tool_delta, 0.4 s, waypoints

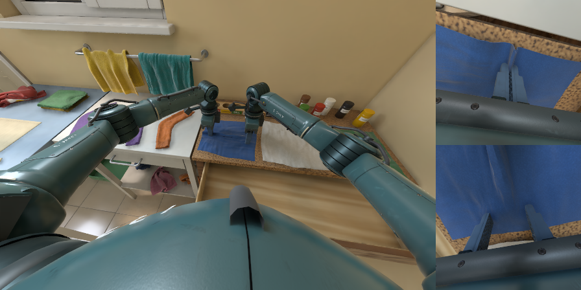R 133 469 447, -1 100 -1, 14 1 99, 52. L -34 478 479, 1 100 0, 14 -1 99, 2. Base. Camera 1271, 0 76 65, 100 0 0

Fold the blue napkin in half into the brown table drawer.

R500500511501500499500 L501500503500500500498 B500500500
